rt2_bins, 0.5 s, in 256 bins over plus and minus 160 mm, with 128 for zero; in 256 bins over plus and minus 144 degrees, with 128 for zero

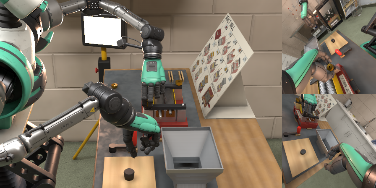R 414 -269 202, 0 0 -100, 82 57 0, 18, tips 15 31 124, 23 63 125, 6 64 125, -10 40 66, -21 39 60. L 452 72 148, 0 0 -100, 4 100 0, 31, tips 15 -24 124, 23 -69 125, 6 -70 125, -10 -40 66, -22 -40 59. Base. Camera 385 -1152 858, 3 87 -49, 100 -4 0

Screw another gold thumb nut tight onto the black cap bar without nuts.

0 128 128 128 128 128 128 206 128 128 128 128 128 128 128 128 128 128 128 128 128 128 128 127 128 128 128 129 166 173 128 128 128 128 128 128 128 128 128 128 128 128 128 128 129 128 128 128
